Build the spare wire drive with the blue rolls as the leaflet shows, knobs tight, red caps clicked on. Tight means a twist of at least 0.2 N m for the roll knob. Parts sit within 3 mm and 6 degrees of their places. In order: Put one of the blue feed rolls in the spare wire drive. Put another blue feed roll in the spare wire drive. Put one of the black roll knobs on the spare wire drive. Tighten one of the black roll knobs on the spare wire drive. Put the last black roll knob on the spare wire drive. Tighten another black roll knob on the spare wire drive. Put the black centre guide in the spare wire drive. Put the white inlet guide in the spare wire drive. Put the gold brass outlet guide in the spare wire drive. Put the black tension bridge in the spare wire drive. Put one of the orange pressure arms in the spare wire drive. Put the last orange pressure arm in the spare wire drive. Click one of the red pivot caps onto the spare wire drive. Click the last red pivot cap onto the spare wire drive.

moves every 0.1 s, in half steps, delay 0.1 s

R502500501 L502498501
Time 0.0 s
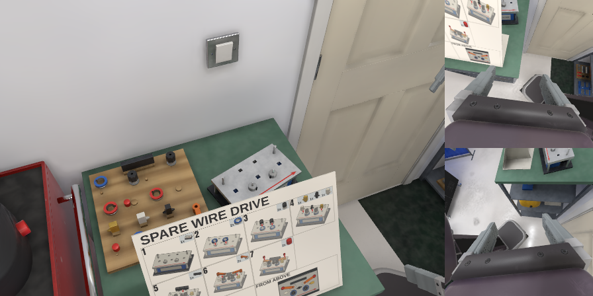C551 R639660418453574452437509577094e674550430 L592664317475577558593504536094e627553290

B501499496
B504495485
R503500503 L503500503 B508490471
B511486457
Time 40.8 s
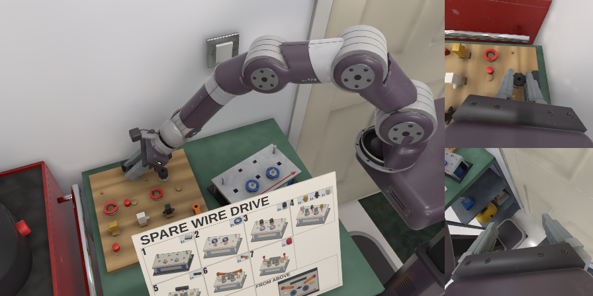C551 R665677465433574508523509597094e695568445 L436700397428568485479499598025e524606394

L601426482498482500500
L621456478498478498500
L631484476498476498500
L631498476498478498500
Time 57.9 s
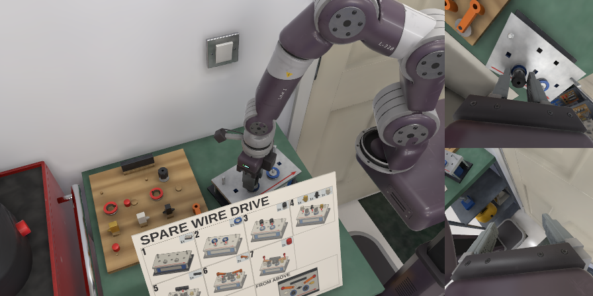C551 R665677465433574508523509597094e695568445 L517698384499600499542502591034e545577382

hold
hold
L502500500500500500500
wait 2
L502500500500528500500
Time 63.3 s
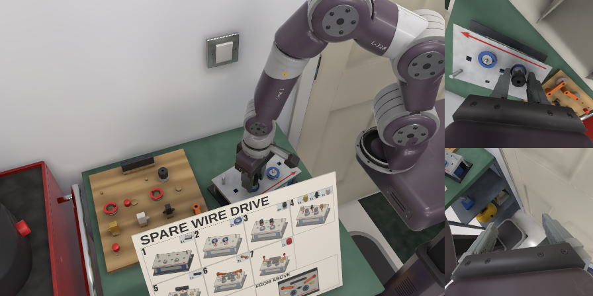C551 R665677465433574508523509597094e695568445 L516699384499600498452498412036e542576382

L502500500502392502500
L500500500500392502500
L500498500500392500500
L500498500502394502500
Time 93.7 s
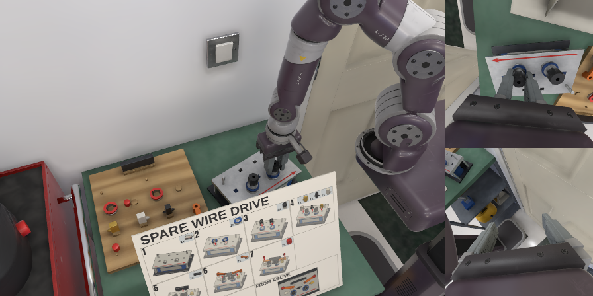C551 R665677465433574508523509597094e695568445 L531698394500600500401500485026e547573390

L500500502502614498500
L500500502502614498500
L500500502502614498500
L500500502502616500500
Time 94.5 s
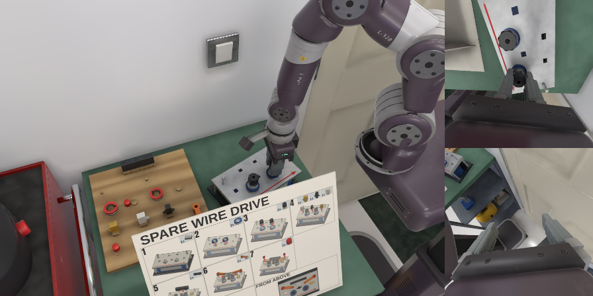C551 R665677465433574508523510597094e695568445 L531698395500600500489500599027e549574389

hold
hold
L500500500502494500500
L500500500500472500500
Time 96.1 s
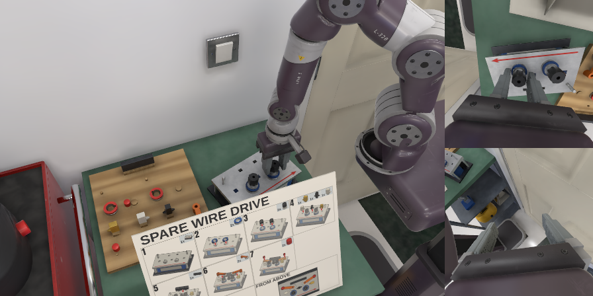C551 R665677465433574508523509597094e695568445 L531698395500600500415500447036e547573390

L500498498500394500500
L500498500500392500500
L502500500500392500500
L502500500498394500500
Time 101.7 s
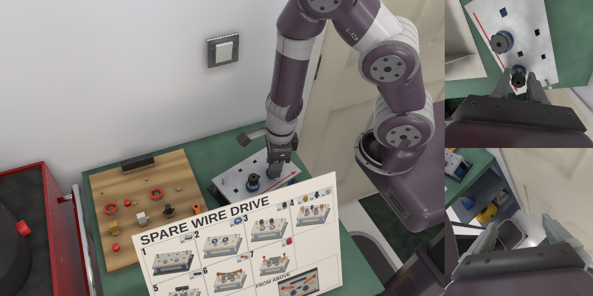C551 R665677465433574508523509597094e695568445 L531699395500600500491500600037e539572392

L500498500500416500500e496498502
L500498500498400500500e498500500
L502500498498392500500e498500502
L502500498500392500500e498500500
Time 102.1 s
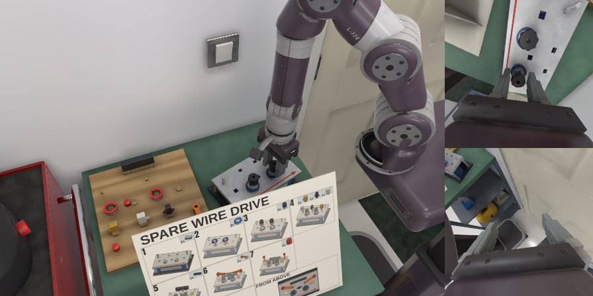C551 R665677465433574508523509597094e695568446 L531699395500600500424500565037e539572392

L500498500500392500500e500500500
L500498500498394500500e500500500
L502500500498392500500e498500500
L502500500500392500500e500500500
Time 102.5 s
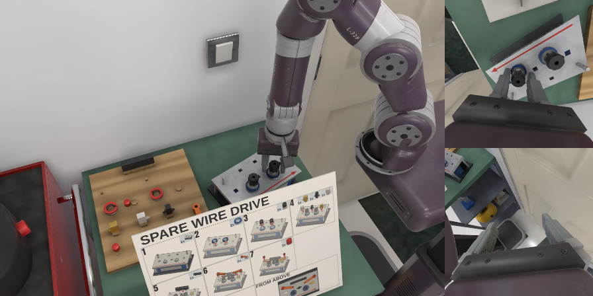C551 R665677465433574508523509597094e695567446 L531699395500600500400500498037e539572392

L502498498500392500500e498500498
L502498498500392500500e498500500
L500500500500394500500e500500500
L500500500498394500500e502500502
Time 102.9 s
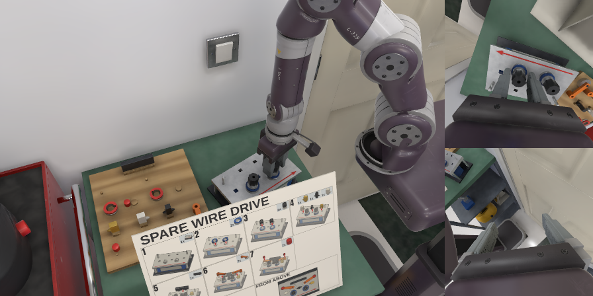C551 R665677465433574508523509597094e695567446 L531699395500600500434500425037e539572392

L502500498498392500500
L502500500500392500500
L502498500500392500500
L502500498500392500500
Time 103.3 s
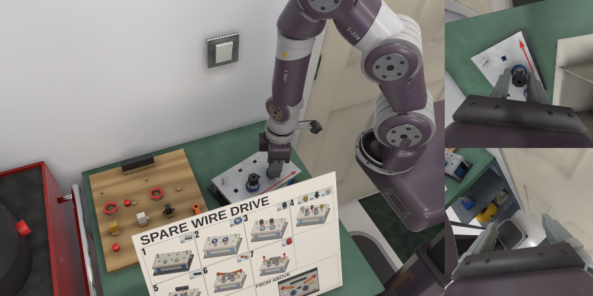C551 R665677465433574508523509597094e695567445 L531699395500600500511500401037e539572392

L500500498500392500500
L500500500500398500500
L502500500500414500500
L502498500500438500464
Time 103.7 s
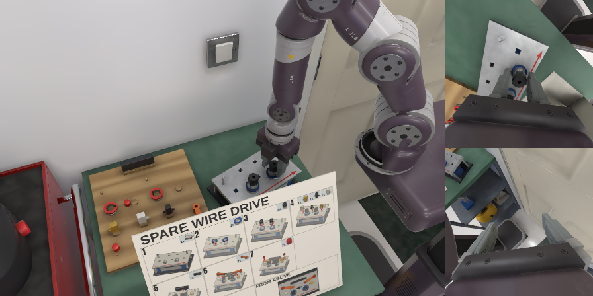C551 R665677465433574508523509597094e695568446 L531699395500600500583500444037e539572392

L500498498500470500500
L500498498500492500500
Le528504492
Le528504492
Le526504492
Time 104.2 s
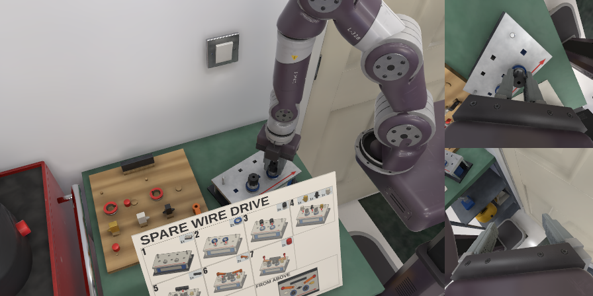C551 R665677465433574508523510597094e695568445 L531699395500600500590500457025e539572392

Le526504492
Le526504492
Le526504492
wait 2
Re500500502 L500498498500528500500e512500495
L500498498502558500500
L500498498500582500500
L500498498500598500500
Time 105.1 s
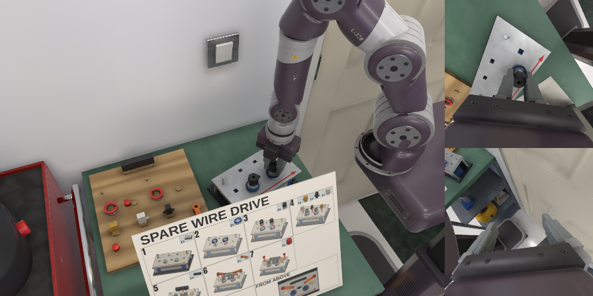C551 R665677466433574508523509597094e695567446 L531699395500600500574500433025e541572392

L500498500502604500500
L500498500502606498500
L498498500502604498500
L498500500500604500500
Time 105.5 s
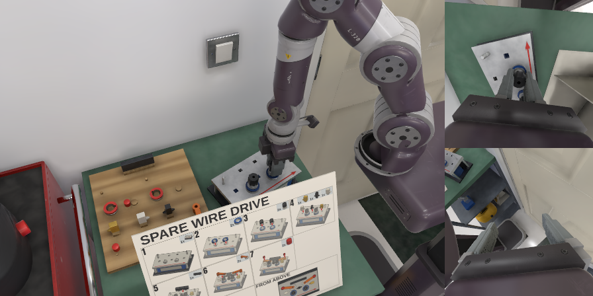C551 R665677465433574508523509597094e695567446 L531699395500600500514500401025e540572392

L498500500500606500500
L498500500502606500500e498500502
L498500500502604500500e498498500
L498500500502600500500e498498500
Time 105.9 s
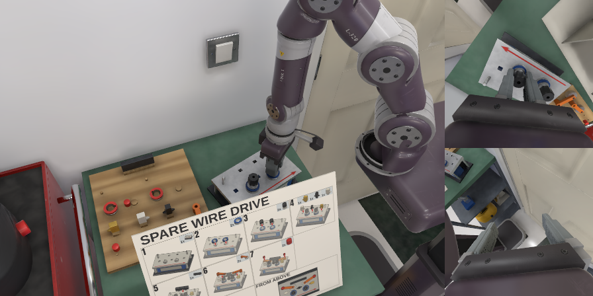C551 R665677465433574508523510597094e695567446 L531699394500600500438500421024e539572392

L500500500502584500500e498498500
L500500502502562500500e496498500
L500500502502546500500
L500500502502536500500e494498500
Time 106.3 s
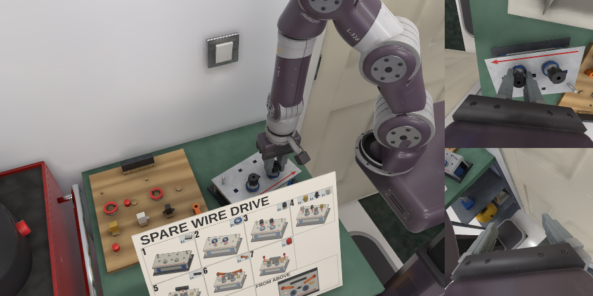C551 R665677465433574508523509597094e695567446 L531699394500600499403500477024e540572392

L500500502502532498500e494500498
L500500502502532498500e494498498
L500500502502534500500e494498498
L500500502502534500500e496498498
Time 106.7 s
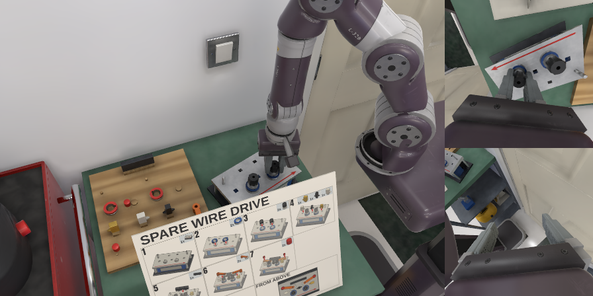C551 R665677465433574508523509597094e696567446 L531699394500600499400500500024e540572392

L500500502502532498500e494500498
L500500502502532498500e492498499
L500500502504534498500e494498498
L500500502504534498500e494498498
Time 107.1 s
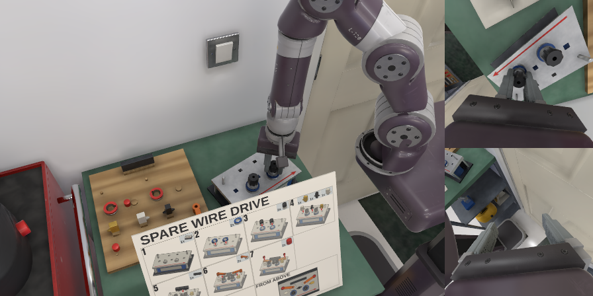C551 R665677465433574508523509597094e696567446 L531699394500600499404500529024e540572392

L500500502502534498500e496498498
L500500502502532498500e496498500
L500500502502524498500e549508483
L500500502502516498500
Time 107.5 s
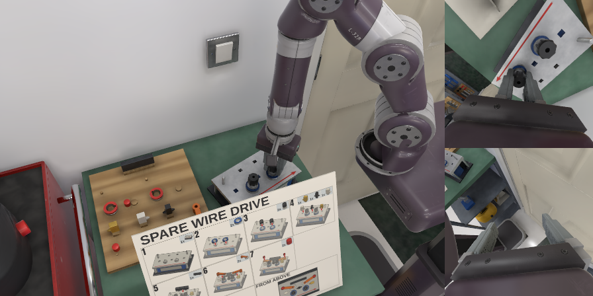C551 R665677465433574508523509597094e696567446 L531699394500600499413500550024e540572392

L500500502502514498500e543508485
L500500502502512498500e547508487
Re500500498 L500498500500498500500
hold
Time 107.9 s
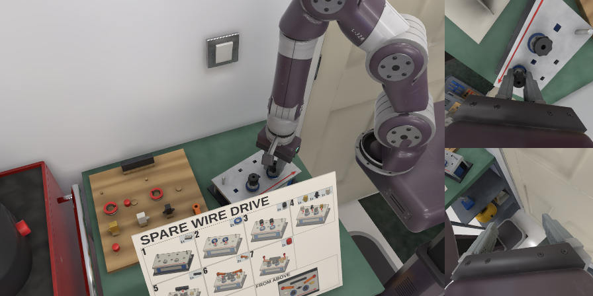C551 R665677465433574508523509597094e695568446 L531699394499600501418499557024e541573391

hold
hold
hold
L500498500498508500500
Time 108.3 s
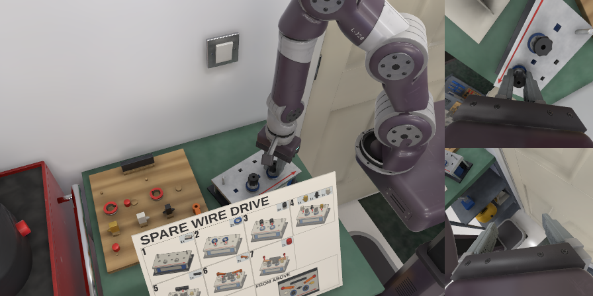C551 R665677465433574508523509597094e696567446 L531699394499600500418499557024e540572392

L500498500498520500500
L500498500500522500500
L502498500500518500500
hold
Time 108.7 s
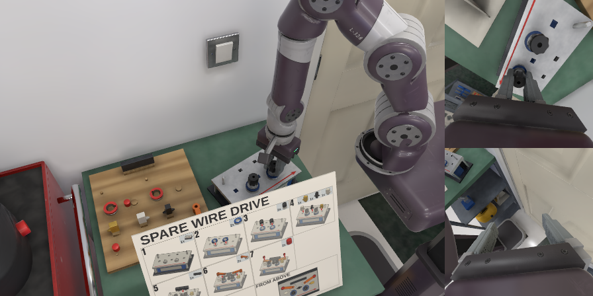C551 R665677465433574508523509597094e696567446 L531699394500600500424500565024e540572392

hold
hold
L502498500500502500511
hold
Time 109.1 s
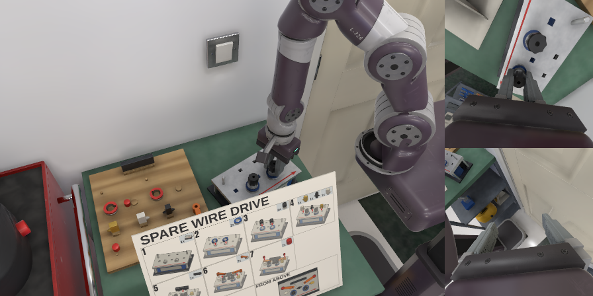C551 R665677465433574508523509597094e696567446 L531699394499600500427500568033e540572392

hold
hold
hold
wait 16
L500482498
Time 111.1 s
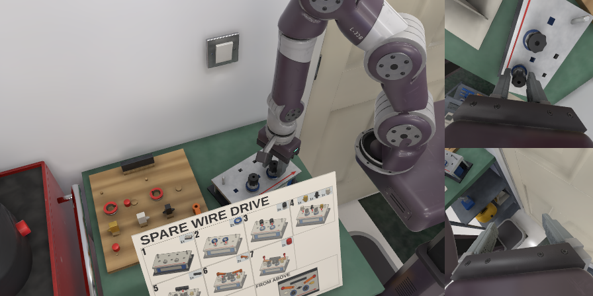C551 R665677465433574508523509597094e696567446 L531699395500600500427500568035e540572392

L498466498
Re500500500 L494466496500502498500e527472490
L484470495500504498500
Re496502492 L463482480496510498500e523498481
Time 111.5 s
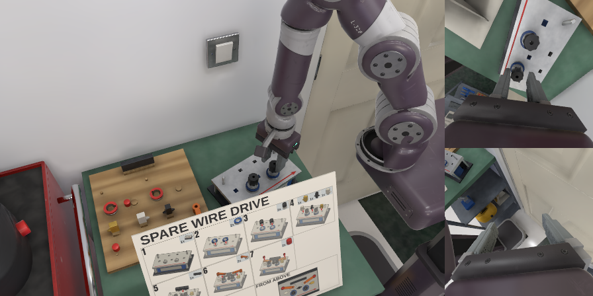C551 R665677465433574508523510597094e696567447 L529692394500600501428499569035e541566390

L434492474496514500493
Re496502492 L410500466494518498500e496530474
L387498461492522499500
Re496504492 L383502457490524497500e481548481
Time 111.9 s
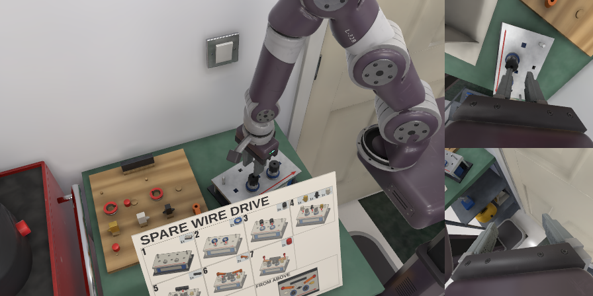C551 R665678465433574508523510597094e696567447 L514692388499600505436495577028e537567384

L381498457488522497500e479552487
L381500455484522495500
Re498498498 L348498443484528495500e465582486
L367516450480524493500
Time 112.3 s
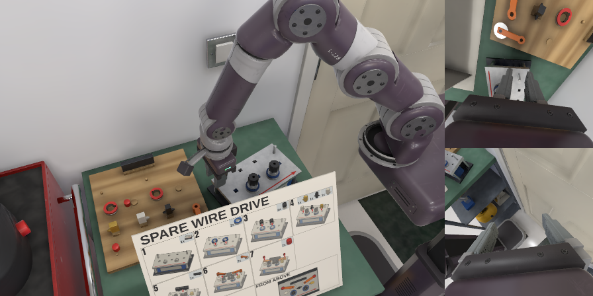C551 R665677465433574508523509597094e696567447 L489692379497600509450491586028e525574375

Re496502494 L354534447478526493500e456624499
L391550459475516490500e465628510
L402568466473514490500e465646514
L397580462e457660513
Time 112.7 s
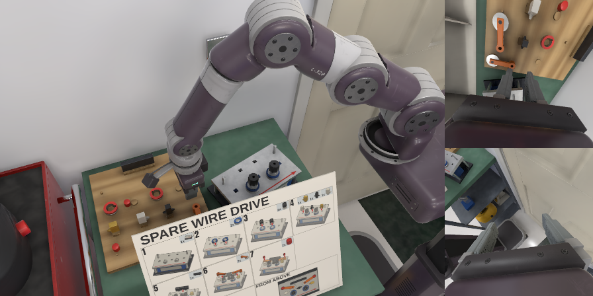C551 R664677465433574508523509597094e696568446 L476695375495599511458488590028e520580372

L410580466e463654514
L416578467e467646516
Le465648516
Le465648516
Le465648516
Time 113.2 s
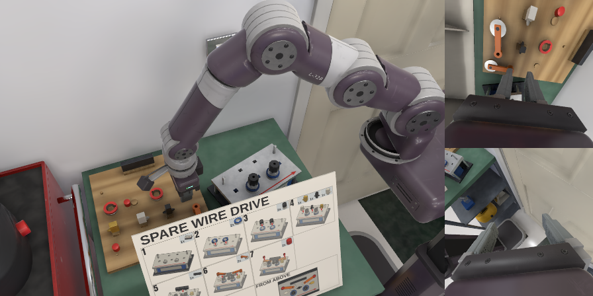C551 R665677465433574508523509597094e696567446 L474696374494599511459487590028e518583371

L502498500500500500500
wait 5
L498498502500500502500
L490496505502502506500
L481496509503502512500
L469496512503504518500
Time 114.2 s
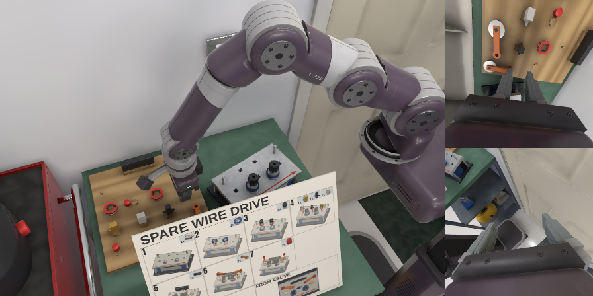C551 R665677465433574508523509597094e696567446 L472696375493599512459486590028e518583371

L457494513503504522500
L446490507502504528500
L440486500498504532500
L437484490492502533500
